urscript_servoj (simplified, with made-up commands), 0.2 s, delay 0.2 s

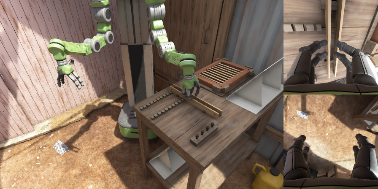R joints 15 5 72 39 113 156 16, 542 -321 140, 0 0 -100, 15 99 0, 126, tips 18 -74 147, 18 74 147, -18 74 147, -18 -74 147. L joints 22 18 47 40 108 144 50, 520 445 70, -19 19 -96, -68 68 26, 17, tips 18 17 146, 18 -16 147, -18 -16 147, -18 16 146. Torso joints 696. Base. Camera 1407 313 722, -79 -16 -59, -14 99 -7
right: servoj([0.2616, 0.0821, 1.2651, 0.6754, 1.9672, 2.7264, 0.2876])
right: rq_move(0)
right: set_thumb([0.018, -0.074, 0.147])
right: set_index([0.018, 0.074, 0.147])
right: set_middle([-0.018, 0.074, 0.147])
right: set_ring([-0.018, -0.074, 0.147])
left: servoj([0.3920, 0.3192, 0.8241, 0.7036, 1.8808, 2.5176, 0.8805])
left: rq_move(221)
left: set_thumb([0.018, 0.017, 0.146])
left: set_index([0.018, -0.016, 0.147])
left: set_middle([-0.018, -0.016, 0.147])
left: set_ring([-0.018, 0.016, 0.146])
set_torso([0.696])
set_base([0.000, 0.000, 0.0000])

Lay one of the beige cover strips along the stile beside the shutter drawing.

left: servoj([0.3912, 0.3341, 0.7329, 0.7414, 1.9375, 2.4487, 0.9526])
left: set_index([0.018, -0.016, 0.146])
left: set_ring([-0.018, 0.015, 0.146])
set_base([0.000, 0.000, 0.0002])
